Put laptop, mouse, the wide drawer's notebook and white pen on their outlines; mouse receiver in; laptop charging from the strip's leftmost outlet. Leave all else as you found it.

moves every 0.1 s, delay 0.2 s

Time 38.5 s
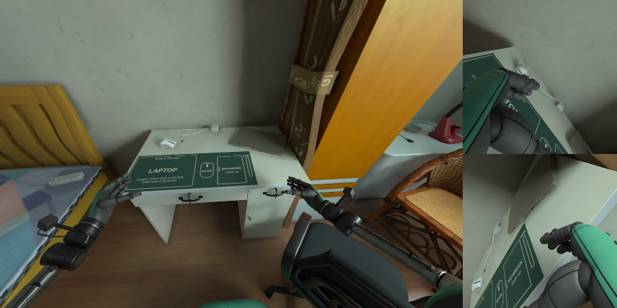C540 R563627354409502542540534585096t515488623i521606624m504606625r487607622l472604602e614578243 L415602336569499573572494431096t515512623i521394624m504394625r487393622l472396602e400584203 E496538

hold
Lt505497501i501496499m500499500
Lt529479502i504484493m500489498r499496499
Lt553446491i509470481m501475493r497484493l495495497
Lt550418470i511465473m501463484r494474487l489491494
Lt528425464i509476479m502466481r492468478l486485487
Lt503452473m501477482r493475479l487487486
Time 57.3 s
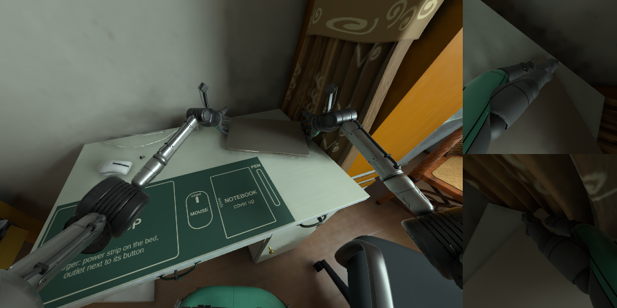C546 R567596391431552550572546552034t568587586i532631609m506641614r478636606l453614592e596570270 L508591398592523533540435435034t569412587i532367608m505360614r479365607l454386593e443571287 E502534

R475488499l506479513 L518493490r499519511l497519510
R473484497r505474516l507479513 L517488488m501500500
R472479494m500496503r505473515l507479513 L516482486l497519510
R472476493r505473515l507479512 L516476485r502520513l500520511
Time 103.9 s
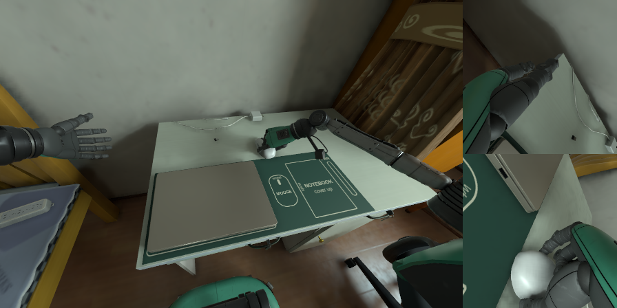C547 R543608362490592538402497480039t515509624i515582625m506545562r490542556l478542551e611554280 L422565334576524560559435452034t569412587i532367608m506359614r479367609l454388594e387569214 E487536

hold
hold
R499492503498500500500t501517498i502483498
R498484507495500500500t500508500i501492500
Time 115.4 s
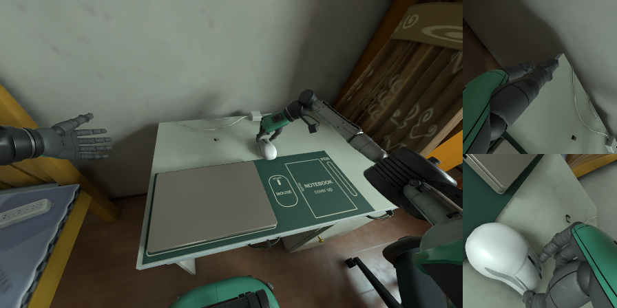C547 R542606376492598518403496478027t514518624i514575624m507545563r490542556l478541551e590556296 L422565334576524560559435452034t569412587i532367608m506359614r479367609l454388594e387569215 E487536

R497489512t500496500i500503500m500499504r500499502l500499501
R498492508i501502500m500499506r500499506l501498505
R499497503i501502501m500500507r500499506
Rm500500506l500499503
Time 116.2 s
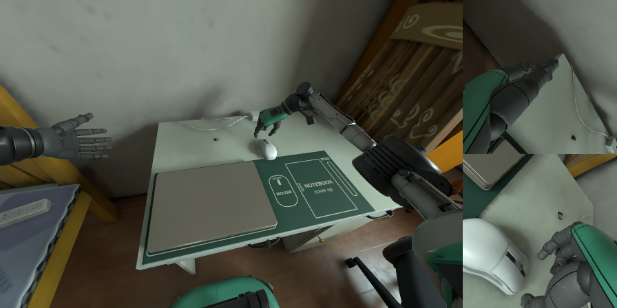C547 R541603380492598518403496478033t515514625i515579625m507544573r490540564l478539557e585554300 L422565334576524560559435452034t569412587i532367608m506359614r479367609l454388594e387569214 E487536

R499500506500501500500t500511500i500489500
R498501508t500512500i500488500
R498502509t500511500i500494500
R498503508t500504500i500494500
R498505506499500500500i500498500
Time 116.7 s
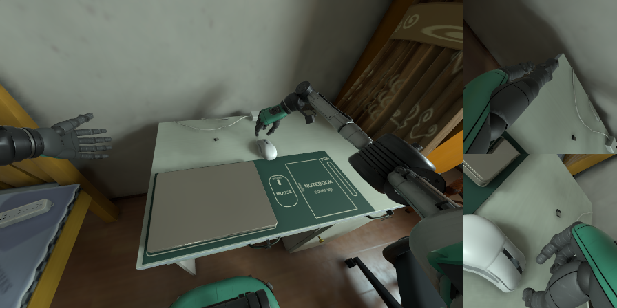C547 R540604383492598518402496478017t515524625i515569626m507544574r490540566l479539560e580552302 L422565334576524560559435452034t569412587i532367608m506359614r479367609l454388594e387569214 E487536

R499508503t500507498i501490498r500500499l500500499
R500509501t500502500i500498500r500499500
R500510500t500508498i501491498r500500499
R501509499t500498501i500503501r500500501
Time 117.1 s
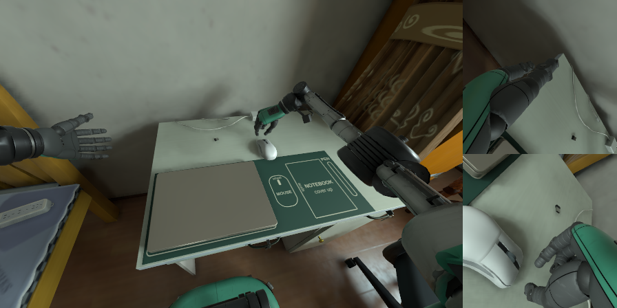C547 R540606385492598517402496478008t515530624i515562625m507544574r490540566l479539560e576551304 L422565334576524560559435452034t569412587i532367608m506359614r479367609l454388594e387569214 E487536

R501508497
R501505495i499505501l500500501
R501502495
R501501496
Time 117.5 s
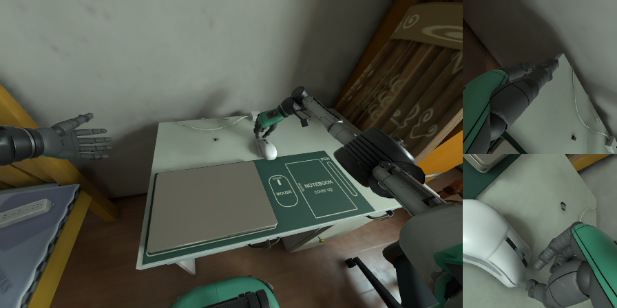C547 R540610384492598517402496478008t515530624i516563625m507544574r490540566l479539559e576553303 L422565334576524560559435452034t569412587i532367608m506359614r479367609l454388594e387569214 E487536

Rt501499500
hold
hold
hold
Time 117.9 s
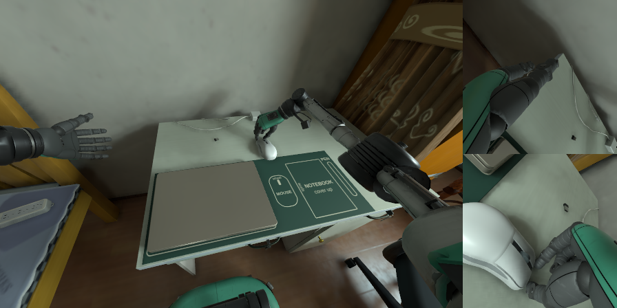C547 R540610383492598517402496478010t514529624i515564625m507544574r490540567l479539560e578554302 L422565334576524560559435452034t569412587i532367608m506359614r479367609l454388594e387569215 E487536

R501500498t502500500
R501500497
R501501496t503500500
R501501496
R501500496
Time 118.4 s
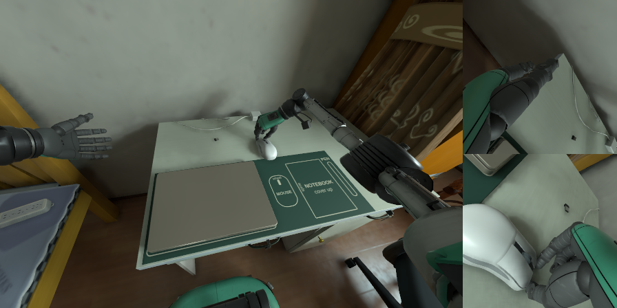C547 R540610382492598517402496479010t514529624i515564625m507544574r490540567l479539560e580555302 L422565334576524560559435452034t569412587i532367608m506359614r479367609l454388594e387569214 E487536

R500500500
hold
Rt503500500
hold
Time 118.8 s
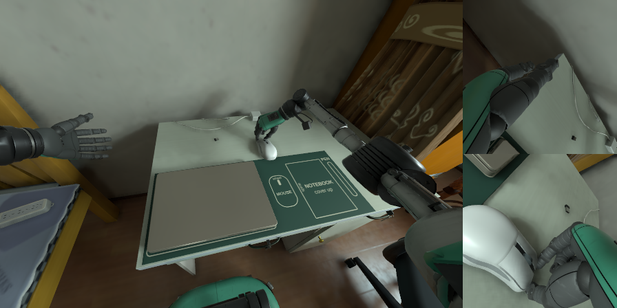C547 R540610382492598517402496479010t515529624i515564625m507544574r490540567l479539560e580555301 L422565334576524560559435452034t569412587i532367608m506359614r479367609l454388594e387569214 E487536

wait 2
R500500499
R500498499
R501497498i500501500
R501495498t503501500
R500494498
R500493498
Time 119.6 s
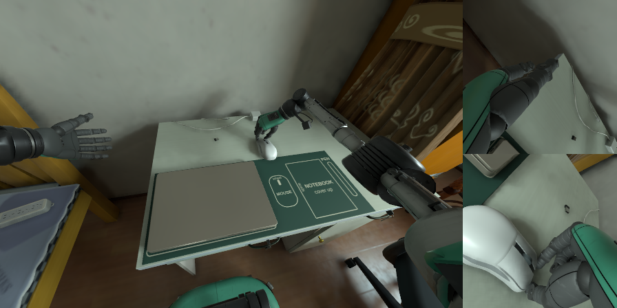C547 R540609381492598517402496478010t514529624i515564625m507544574r490540567l479539560e581555301 L422565334576524560559435452034t569412587i532367608m506359614r479367609l454388594e387569214 E487536

R500493498
R501494498t504501500
R501496498
hold
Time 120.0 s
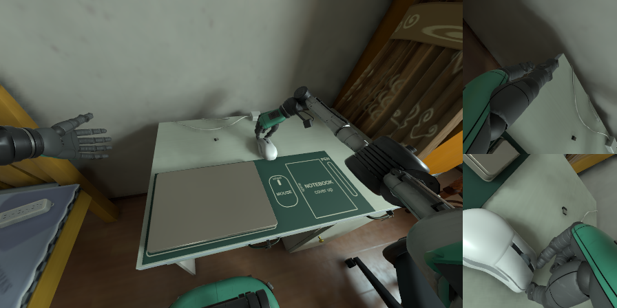C547 R540607381492598517402496478010t515529624i515564625m507544574r490540567l479539560e582555301 L422565334576524560559435452034t569412587i532367608m506359614r479367609l454388594e387569214 E487536

hold
hold
R500497498
R500494498
R500493498
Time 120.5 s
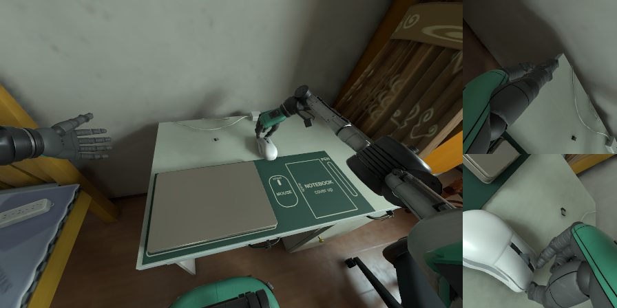C547 R541606381492598517402496478010t515529624i515565625m507544574r490540567l479539560e582554300 L422565334576524560559435452034t569412587i532367608m506359614r479367609l454388594e387569214 E487536

R501492498t504501501
R501492497
R501493497
R500496498t504501500
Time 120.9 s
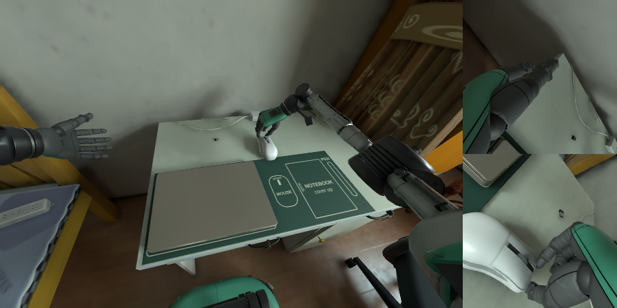C547 R541604381492598517402496478010t515529625i515565625m507544574r490540567l479539560e584554300 L422565334576524560559435452034t569412587i532367608m506359614r479367609l454388594e387569214 E487536

R500498499
Rt504501499i500499500
Rt498500499
Rt497499500
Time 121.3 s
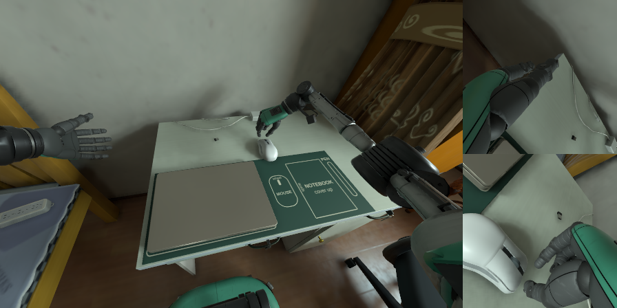C547 R541602380492598517402496478009t518530625i515565625m507544574r490540567l479539560e584554300 L422565334576524560559435452034t569412587i532367608m506359614r479367609l454388594e387569214 E487536

Rt497499500
Rt498499500
R500499500
hold
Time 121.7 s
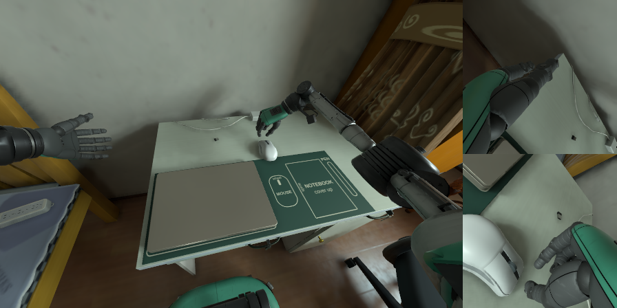C547 R541602380492598517402496479010t515529624i515564625m507544574r490540567l479539560e584554300 L422565334576524560559435452034t569412587i532367608m506359614r479367609l454388594e387569214 E487536

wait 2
R500507503501500500500
R500514505
R500518503
R501515500
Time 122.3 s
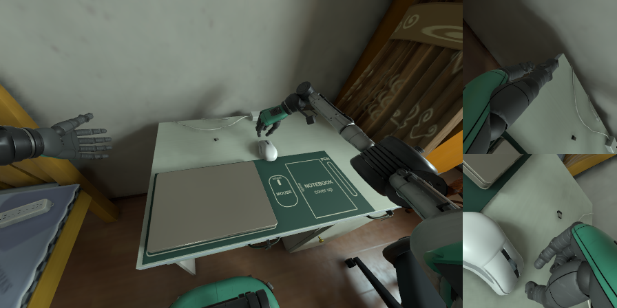C547 R541605381492598518402496478010t515529624i515564625m507544574r490540567l479539560e583554301 L422565334576524560559435452034t569412587i532367608m506359614r479367609l454388594e387569215 E487536

R501509499
R500503499
hold
hold
